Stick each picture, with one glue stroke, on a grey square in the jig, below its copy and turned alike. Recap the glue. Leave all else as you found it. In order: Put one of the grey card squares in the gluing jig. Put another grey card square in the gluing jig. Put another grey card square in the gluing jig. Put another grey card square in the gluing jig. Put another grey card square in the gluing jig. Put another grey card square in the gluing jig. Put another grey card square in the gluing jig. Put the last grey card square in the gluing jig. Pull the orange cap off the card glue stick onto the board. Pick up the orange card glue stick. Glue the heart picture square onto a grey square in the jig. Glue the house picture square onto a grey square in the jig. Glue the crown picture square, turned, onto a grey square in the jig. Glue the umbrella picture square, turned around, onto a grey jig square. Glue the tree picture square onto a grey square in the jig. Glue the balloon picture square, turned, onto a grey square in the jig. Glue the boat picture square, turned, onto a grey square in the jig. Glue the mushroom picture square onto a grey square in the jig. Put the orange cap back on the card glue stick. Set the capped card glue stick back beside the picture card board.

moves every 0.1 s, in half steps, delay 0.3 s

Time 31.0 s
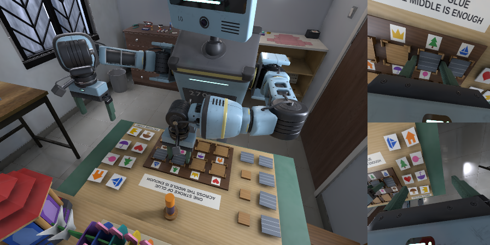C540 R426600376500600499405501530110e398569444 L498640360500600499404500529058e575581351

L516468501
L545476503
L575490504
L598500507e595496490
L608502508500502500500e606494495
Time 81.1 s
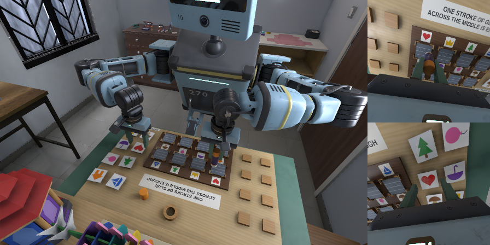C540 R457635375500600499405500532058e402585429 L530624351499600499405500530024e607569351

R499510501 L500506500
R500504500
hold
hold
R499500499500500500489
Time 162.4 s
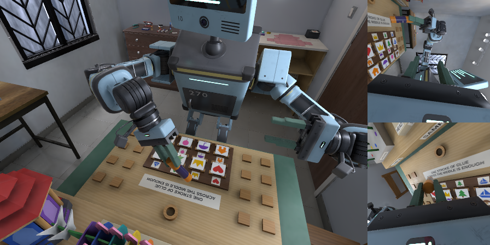C540 R495604325541586471424551541025e428578401 L556578337404499529506402517046e649617374

R494530458499488544500
R496522470497492531500
R497514483499496518500
R497508492
hold
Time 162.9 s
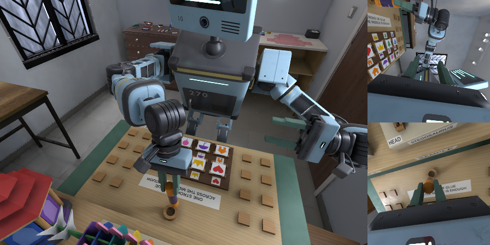C540 R494615312501597475406509532025e451572391 L556578337404499529506402517046e649617374

hold
hold
hold
R501506499
R501510499
R501516499503500500500
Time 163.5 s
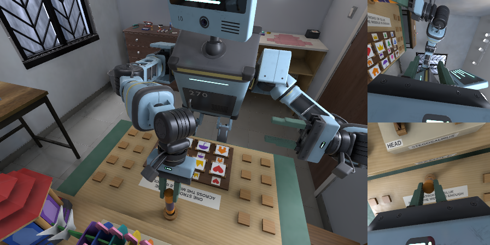C540 R493617310494596474405502530025e455573389 L556578337404499529506402517046e649617374

R500516500
R501512501
R500506500
hold
hold
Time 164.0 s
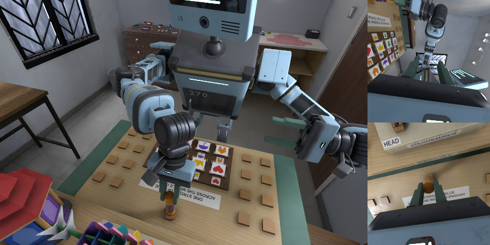C540 R493620310494597475405502530025e456574389 L556578337404499529506402517046e649617374

hold
R501506501
R501510501
R500512500
R500510500500500500525
hold
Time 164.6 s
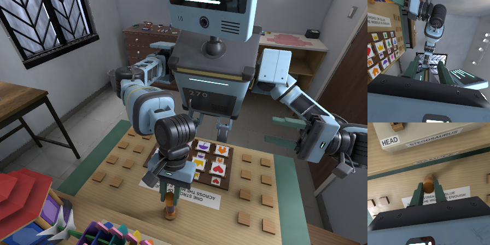C540 R493621310494597475405502530025e456575389 L556578337404499529506402517046e649617374

hold
hold
hold
R500492500
R499484501
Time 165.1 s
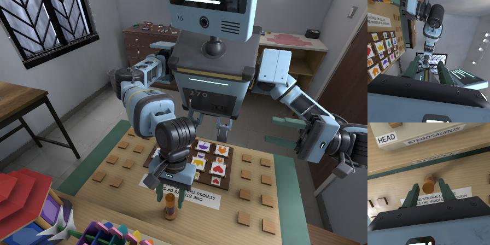C540 R493623310494597475405501530050e456576389 L556578337404499529506402517046e649617374

R501468504
R500456506
R494454511
R483460520
R456468536
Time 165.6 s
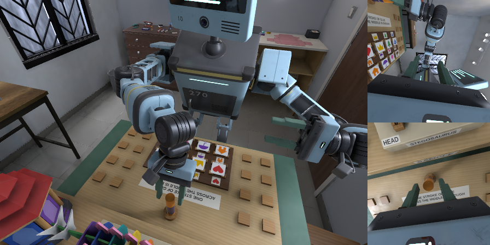C540 R493620310494597475405501530050e456574389 L556578336404499529506402517046e649617374

R434472553
R418476563e400480547 L499500501
R417476567e403480556
R414476570
R414476570
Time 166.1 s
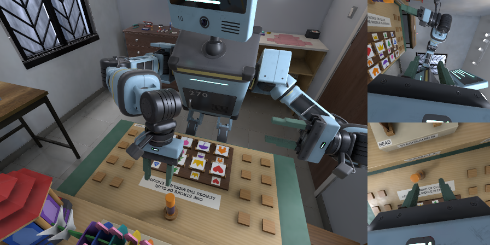C540 R483609320494597475405502530050e444568394 L556578336404499529506402517046e649617374

R414474567
R414474567
R417474567500500500500
R421478563
R437482550501500501500
